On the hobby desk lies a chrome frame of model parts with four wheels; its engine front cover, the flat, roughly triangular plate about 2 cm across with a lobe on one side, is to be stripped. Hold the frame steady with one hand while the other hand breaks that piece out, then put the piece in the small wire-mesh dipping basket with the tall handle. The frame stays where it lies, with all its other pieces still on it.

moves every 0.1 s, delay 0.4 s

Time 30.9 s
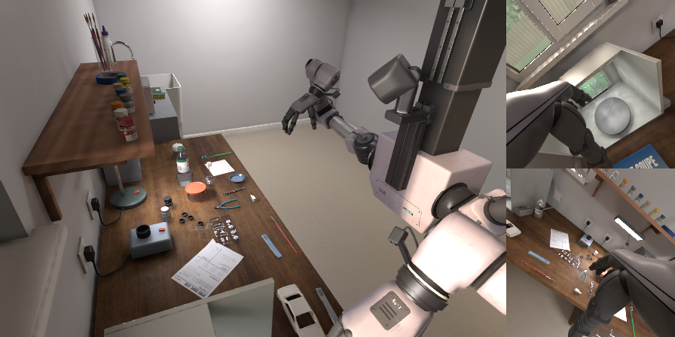C530 R551615529500600500406500465096t515488623i526605624m505606625r484606622l460602603e586621595 L543617315500600500594500535096t515512623i526395624m505394625r484394622l460398603e641568352

hold
R500498500e500498500 L500498500
R500494500e500494500 L500494500e500494500
R500489500e500489500 L500489500e500489500
R500484500e499484500 L500483500e500483500
R500478500e511472503 L500478500e500480500
R500473500e525460506 L500473500e499477501
R500473500e523461505 L500474500e499477501
R500477499e507473501 L500477500e500478500
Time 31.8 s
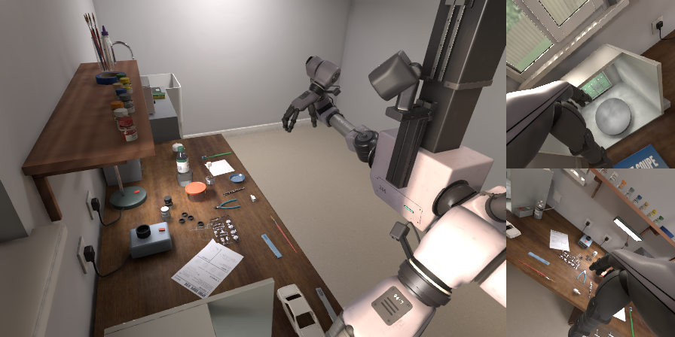C530 R551612529500600500406500465096t515488623i526605624m505606625r484606622l460602603e586619595 L543613315500600500594500535096t515512623i526395624m505394625r484394622l460398603e641566352

R499479499e498480500 L499479500e500479500
R500478499e501478500 L500478500e500479500
R500477500e504476500 L500478500e500479500
R500479500e499479500 L500479500e500479500
R500478500e500479500 L500479500e500478500
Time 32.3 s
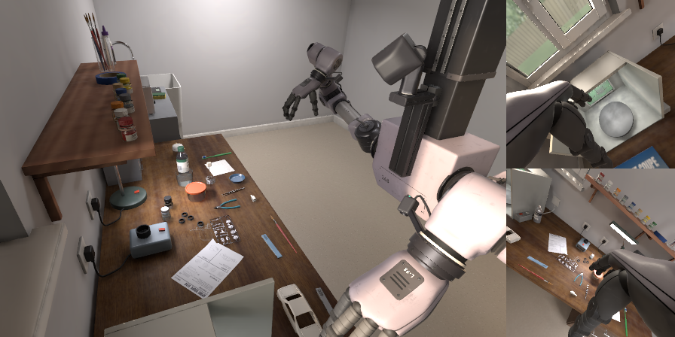C530 R551600529500600500406500465096t515488623i526605624m505606625r484606622l460602603e594603597 L543601315500600500594500535096t515512623i526395624m505394625r484394622l460398603e641555352

R500480500e497481500 L500480500e500479500
R500480500e496482499 L500480500e500479500
R500478499e500478500 L500478500e500478500
R500476500e502475500 L500477500e500477500
R500478500e499478500 L500478500e500477500
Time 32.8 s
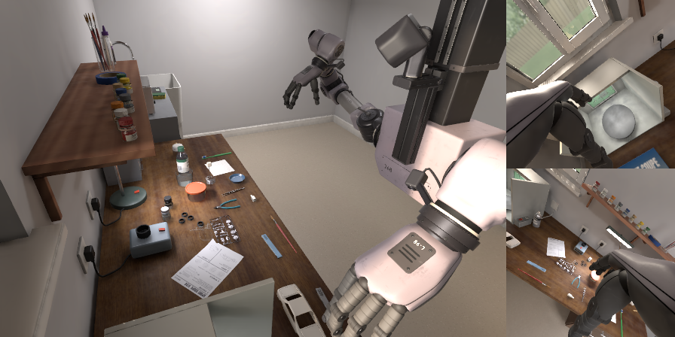C530 R551588529500600500406500465096t515488623i526605624m505606625r484606622l460602603e594591597 L543590315500600500594500535096t515512623i526395624m505394625r484394622l460398603e641544352

R500479500e497480500 L500479500e500478500
R500479500e500479500 L500478500e500479500
R500480500e499480500 L500480500e500479500
R500478500e501478500 L500478500e500478500
R500480500e496482499 L500480500e500479499
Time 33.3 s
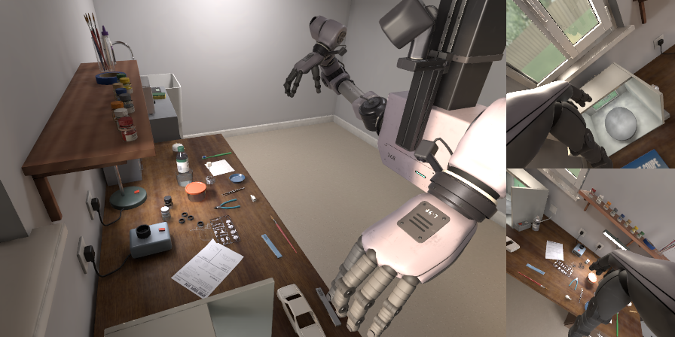C530 R551577529500600500406500465096t515488623i526605624m505606625r484606622l460602603e594580597 L543578315500600500594500535096t515512623i526395624m505394625r484394622l460398603e641533352

R500483500e482493497 L500483500e501480499
R500489500e471504493 L500489500e501484498
Re481504495
hold
hold
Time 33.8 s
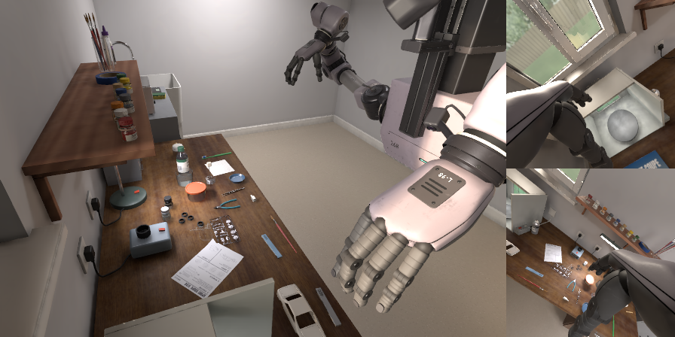C530 R551566529500600500406500465096t515488623i526605624m505606625r484606622l460602603e591570597 L543567315500600500594500535096t515512623i526395624m505394625r484394622l460398603e641520352

hold
hold
hold
B501495500
B502487500
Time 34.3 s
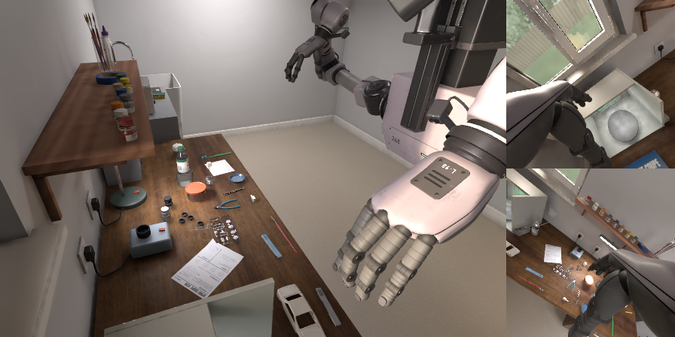C530 R551565529500600500406500465096t515488623i526605624m505606625r484606622l460602603e586571595 L543566315500600500594500535096t515512623i526395624m505394625r484394622l460398603e641518352

B503475500
R499499501 B504464500
Re500499500 B505455500
B507447499
B508440499
B508434499
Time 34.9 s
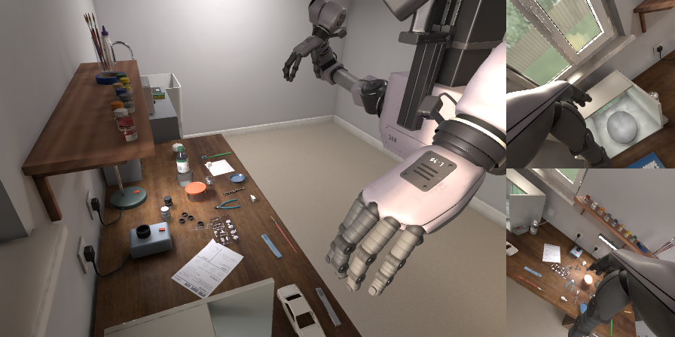C530 R548565534500600500406500465096t515488623i526605624m505606625r484606622l460602603e582571603 L540566321500600500594500535096t515512623i526395624m505394625r484394622l460398603e637518360

B509430500
B509430500
B509430500
B508432499
B508433499
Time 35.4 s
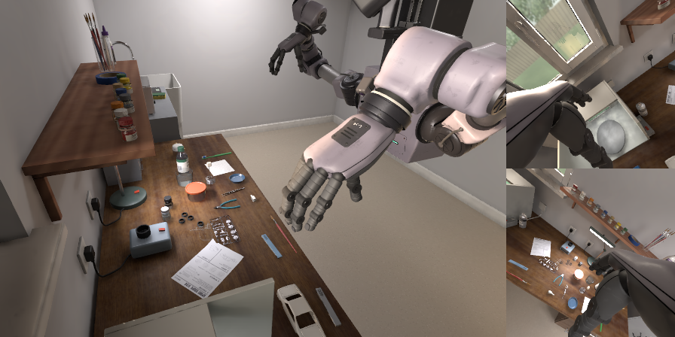C530 R536565558500600500406500465096t515488623i526605624m505606625r484606622l460602603e571571625 L527566344500600500594500535096t515512623i526395624m505394625r484394622l460398603e625518381

B508439499
B507446500
B506455500
B504465500
B503473500
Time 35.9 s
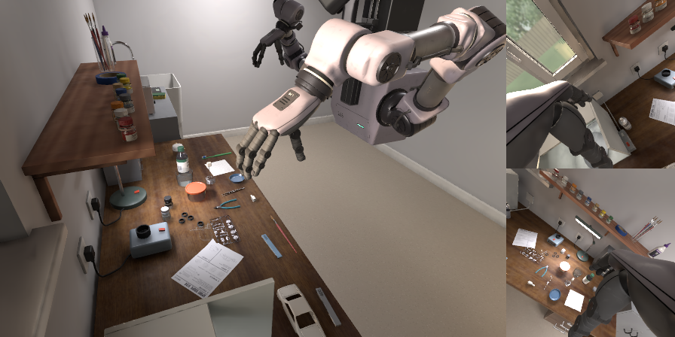C530 R518565593500600500406500465096t515488623i526605624m505606625r484606622l460602603e552571662 L509566379500600500594500535096t515512623i526395624m505394625r484394622l460398603e606518419

B502484500
hold
hold
hold
hold
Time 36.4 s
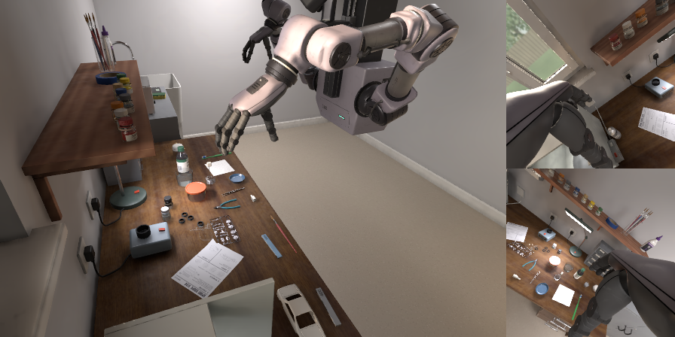C530 R509565611500600500406500465096t515488623i526605624m505606625r484606622l460602603e544571678 L500566397500600500594500535096t515512623i526395624m505394625r484394622l460398603e598518434

hold
hold
hold
Rm500487500r500495501
Rm500461491r502472499l503485506
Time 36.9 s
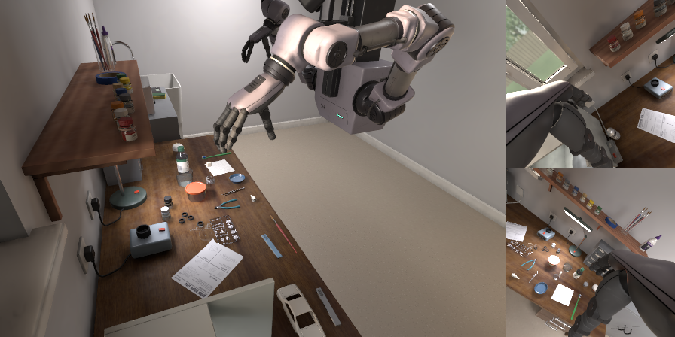C530 R509565611500600500406500465096t515488623i526605624m505606625r484606622l460602603e544571678 L500566397500600500594500535096t515512623i526395624m505394625r484394622l460398603e598518434

Rm500444468r505441477l510454501
Ri500499500m500456454r504444451l512439476
Rm500480462r502470453l508457452
Rr500494471l503484461
Ri500501500m500499494
Rr500500495l500500495
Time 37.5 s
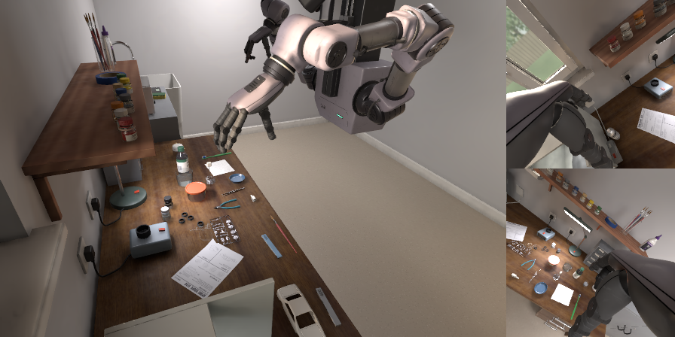C530 R509565611500600500406500465076t515488623i526605624m505554603r488556609l468566608e544571678 L500566397500600500594500535096t515512623i526395624m505394625r484394622l460398603e598518434

Rl500501497 Lt502499500i500499499
Lt527482502i501494497m500494499r500498500
Rl500501499 Lt554452492i502477488m500480496r499489496l499497498
Lt555425473i503470481m500467488r498475488l498492494
Lt522414456i503475480m500468484r497472483l497485488
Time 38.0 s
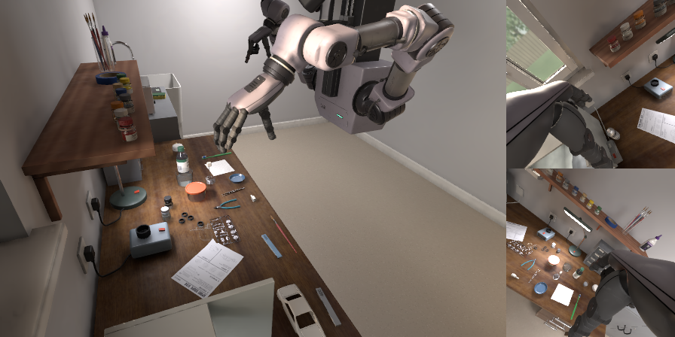C530 R509565611500600500406500465071t515488623i526605624m505543575r489540567l473537561e544571678 L500566397500600500594500535096t515512623i526395624m505394625r484394622l460398603e598518434

Lt487431460m500480486l496483485
Lm500490491r499490491l497489489
Lt489489493i500499500m500494494r499494495
Lt495503504i498515514m500512509r500501501l500499499
Lt494517512i495546527m500558520r504535518l503513509
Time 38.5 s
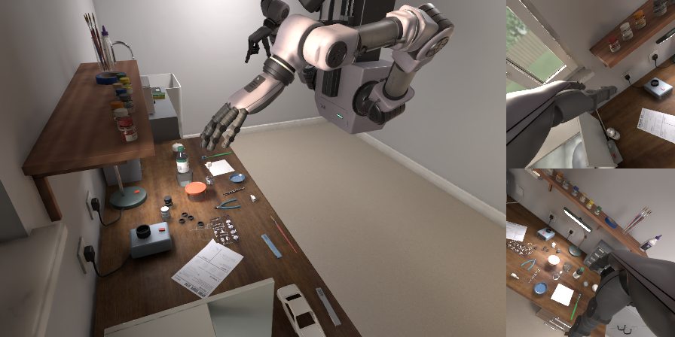C530 R509565611500600500406500465071t515488623i526605625m505543574r489540566l473538560e544571678 L500566397500600500594500535047t579422589i530363604m505356611r481366607l458388596e598518434

Lt485530513i492576523m500595494r508582508l511552512
Lt474541505i493573508m500583459r507591466l516576486
Lt470538496i496546497m500542456r504557447l512559462
Lt478527493i498518496m500510477r501516460l504525463
Lt490512495m500502493r500501486
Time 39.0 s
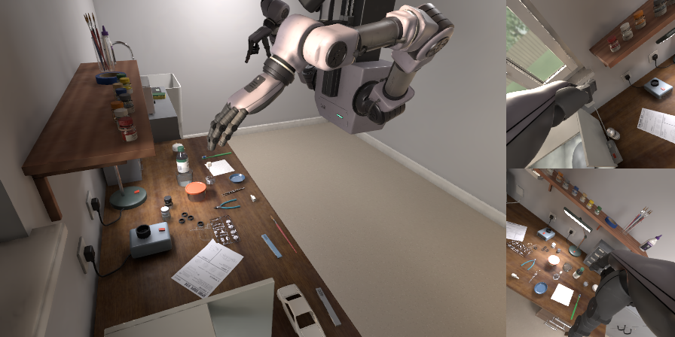C530 R509565611500600500406500465071t515488623i526605625m505543574r489540566l473538560e544571678 L500566397500600500594500535002t556409584i526392623m505393625r483384617l459392598e598518434

Lt492503494i500497501m500500495l500501494
R498502498499501498500t500503501i500497501 L501502500501501501500t493502497i500497501l500500496
R494509495495505494500t500506501i499494501 L502507500503503503500t497501498i500501500l500499496
R489516490492509489500t500509501i499491501e472518490 L504513501506505506500m500500499l500499498
R485522482488513485500t500510500i499491500e480515492 L505517501509506509500t499500498
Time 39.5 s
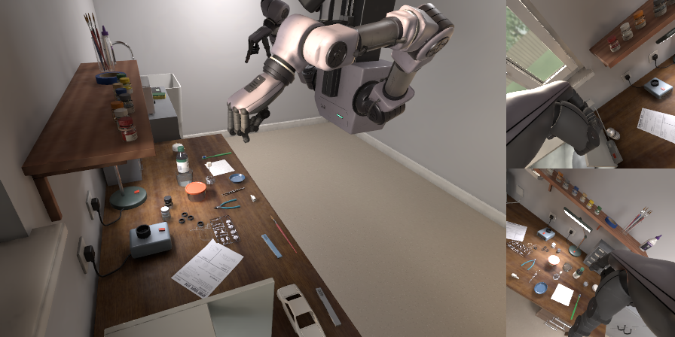C530 R509565611500600500406500465071t515488623i526605625m505543574r489540566l473538560e544571678 L500566397500600500594500535000t524455583i520452625m505457577r489460566l473463563e598518434

R485527481488516481500t500510499i499491499e493508497 L507520503511507512500
R484530479487518480500t500510495i499490494e489513495 L507522504511507514500
R485529479488519481500t500510490i499490490e478526488 L506519504510507514500
R486531478488521480500t500510487i499491487e468540480 L506520505510506515500
R485532476488522479500t500510489i499491490e470542478 L505520505511505517500
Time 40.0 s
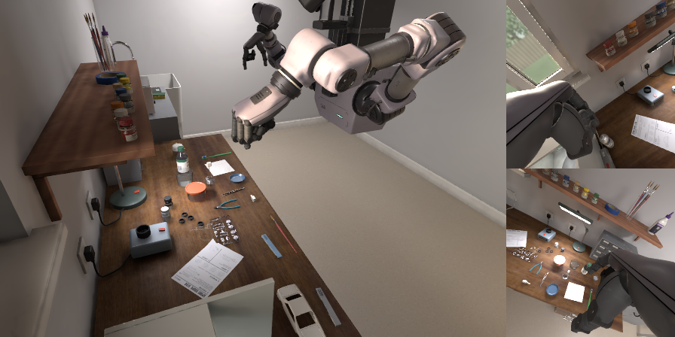C530 R505572605516598486403513478054t515499624i525593626m505543574r489540566l473538560e537575675 L501571398491599510596506528000t521456581i520453624m505456574r489460566l473462560e603522429

R485534475489523478500t500510494i499491495e477541478 L506521506511503519500
R487535475490524477500t500510498i499491498 L506521506510501520500
R488534475491525477500t500510499i499490499 L505522506510499520500
R488533475492525478500t500510500i499490500 L505523506509498519500
R488533475493526477500i499495500 L505527506509495519500
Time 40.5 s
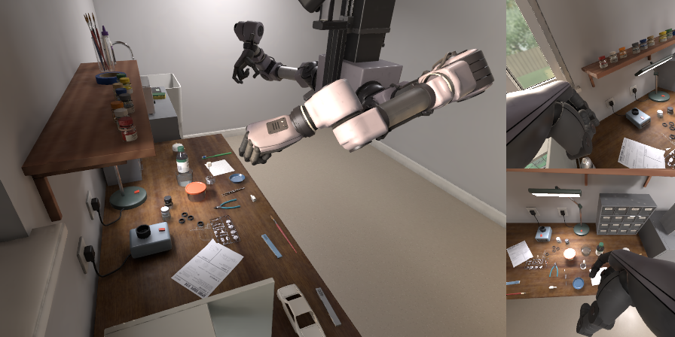C530 R497587593539580455412547506027t515517610i524576611m505543574r489540566l473538560e525590668 L503581402467590530594528521000t521456580i520453624m505456574r489460566l473462560e616537417

R489533475494526477500t500504500i500496500 L505530507509493519500
R490532476495526478500t500494499i500497499 L504535509508491516500
R490532476496526478500t501503497i499488495m500500497r500500498l500500498 L502540512506490512500
R490531477497526478500t500499500i500499500m500501500r500499500l500500499 L500540514504491506500
R491531476498526477500t500502501m500500501r500500501 L497540516502493503500
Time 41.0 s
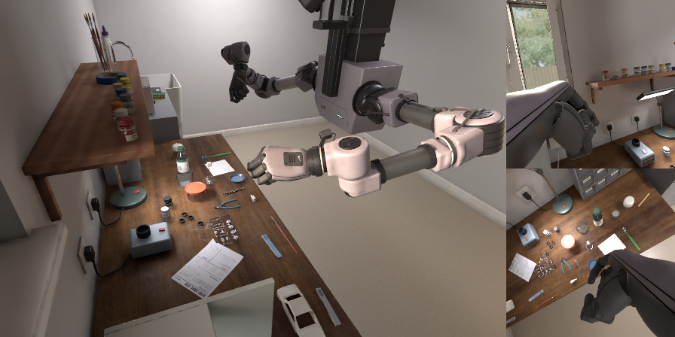C530 R491604578541554426447580528007t515531609i522563610m505543574r489540566l473538560e519610657 L504592405438567541579553531000t521456580i520453624m505456574r489460566l473462560e631567409

R492531476498527477500t499501501r500500501l500500501 L495538517500496500500
R492530476499527477500 L494537519499498498500
R491530476499527477500 L493536521497500496500
R492530477500526477500t500501500 L492534521496501496500
R493529478501525477500 L491532521495503495500
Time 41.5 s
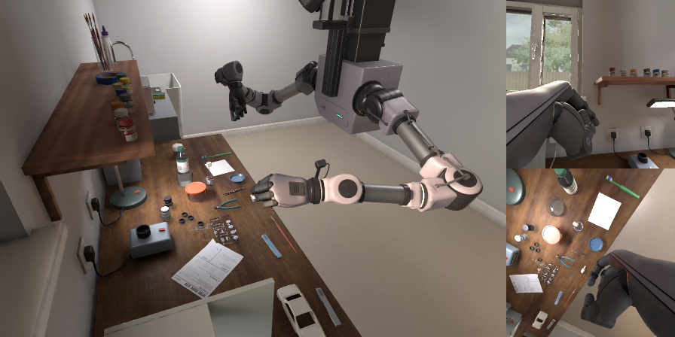C530 R485619565520535409498593536006t516531608i522559609m505544574r489540566l473538559e519629643 L504611411423553536564561547000t521456580i520453624m505456574r489460566l473462560e637610415

R493529477501526477500 L490533522495504495500
R493529476501526476500 L488532523494506494500
R494529477502526476500 L487531523493508494500
R494528477503526476500 L486530522492509495500
R495527477503525477500 L486530522492510496500
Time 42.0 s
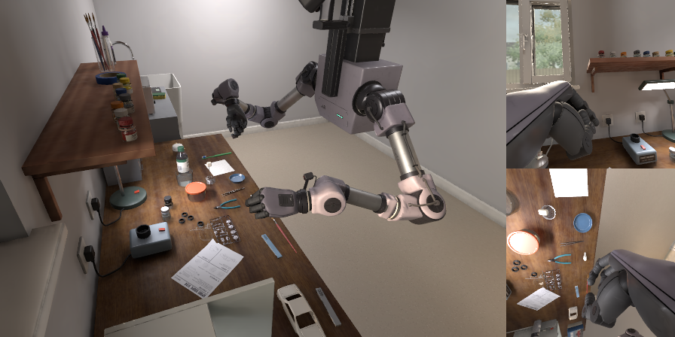C530 R480634553490533406550583524004t515532608i522560609m505543575r489540566l473538559e524642630 L500629422428560534569559542000t521456580i520453624m505456574r489460566l473462560e630636430

R495528476504525476500 L485531524491511496500
R495528477504525476500 L485530523491512496500
R496527476504526476500 L484529522491513496500
R497527475505526476500 L483529523491514497500
R497527475505526477500 L483529524491515498500
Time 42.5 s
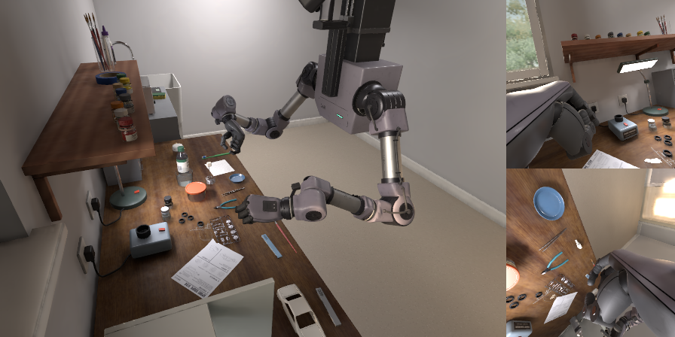C530 R476650542465547419585553494004t515533608i522560609m505543575r489540566l473538560e529651615 L494646434438570535578557524000t521456580i520453624m505456574r489460566l473462560e618651444

R497527475505525477500 L483530523491516499500
R497527475506525477500 L483529523491517500500
R497527474507526477500 L483529524491518500500
R497525474507526478500 L484528523492518501500
R498526474507527478500 L485529524493520502500
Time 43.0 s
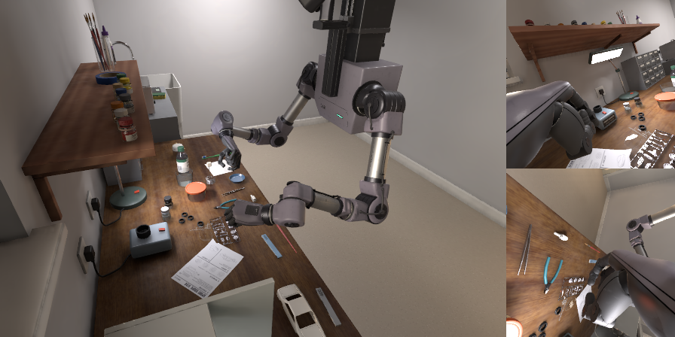C530 R473666529458571444587514453004t515533608i522560609m505543575r489540566l473538560e534656598 L485663448451579537583555492000t521456580i520453624m505456574r489460566l473462560e601657457

R498526473507527479500 L486528524493520503500
R497527473508527480500 L487527524494520504500
R496527474508527481500 L489526524495520504500
R496528474509528481500 L491526524496521505500
R496526477509526485500 L494521521497519505500
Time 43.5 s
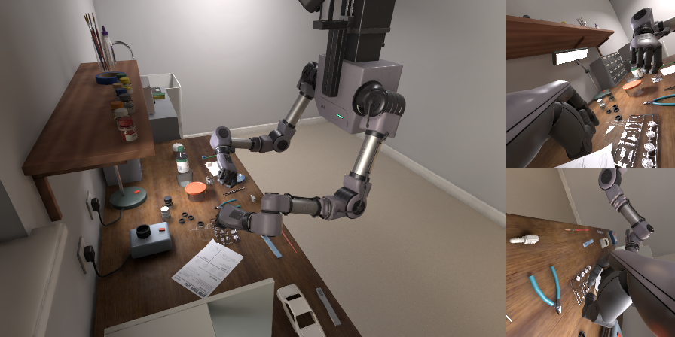C530 R473680517470590469561493421004t515533608i522560609m505543575r489540566l473538560e535656588 L478677459461583540574554461000t521456580i520453624m505456574r489460566l473462560e587657463

R496523479508523488500 L497518519498516504500
R497519484506519491500 L499513515499513504500
R497513489505514494500 L500510511500510503500
R498507495503508497500
R499503498 L500502502500502500500
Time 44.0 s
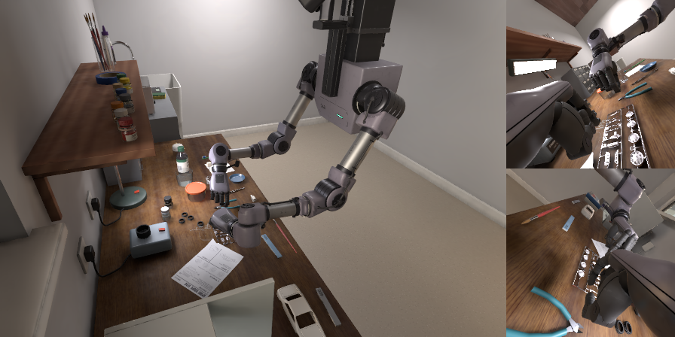C530 R472694505492599493516495401004t515533608i522560609m505543575r489540566l473538560e534653576 L474690471469583546551556435000t521456580i520453624m505456574r489460566l473462560e571651466

hold
hold
hold
hold
R501505498
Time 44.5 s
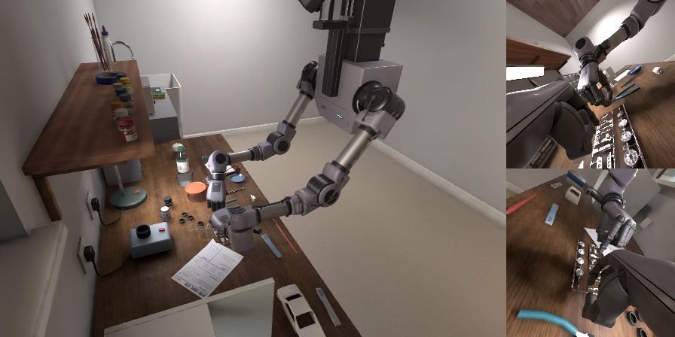C530 R471699501500600500498500400004t515533608i522560609m505543575r489540566l473538560e533651571 L474693475472582550541557429000t521456580i520453624m505456574r489460566l473462560e564646466

R502510496
R501512496
R500511498
R499508500
R500507500
R500505500
R500503500
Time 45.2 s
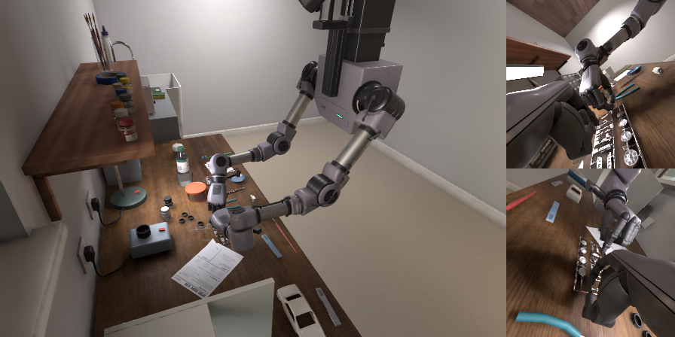C530 R472702500500600500499500400004t515533608i522560609m505543575r489540566l473538560e533651570 L474693475472582550541557429000t521456580i520453624m505456574r489460566l473462560e564646466

R500501500
hold
hold
hold
hold
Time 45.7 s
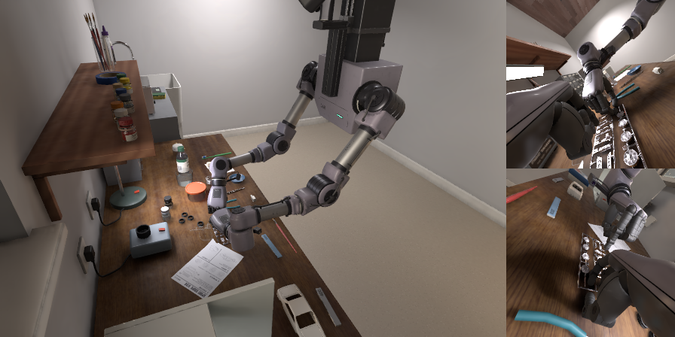C530 R471706500500600500499500400004t515533608i522560609m505543575r489540566l473538560e533651571 L474693475472582550541557429000t521456580i520453624m505456574r489460566l473462560e564646466

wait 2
Rt501503500i500497500
Rt500505500i499495500
hold
Rt500503500i500495500
Rt500503500i499495500
Ri499495500
Rt500503500
Rt500501499i500499499m500500499
R501501500t501503498i500497497m500500497r500500498l500500498
